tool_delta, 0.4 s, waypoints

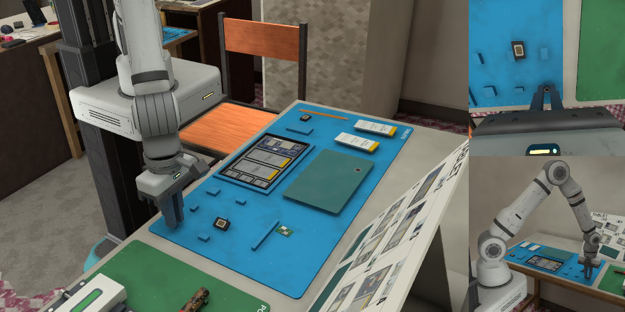R -147 546 661, 0 100 0, -55 0 -84, 12. Base. Camera 568, -3 53 85, 100 6 0

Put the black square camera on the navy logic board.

R500499493500500500497 B500500500
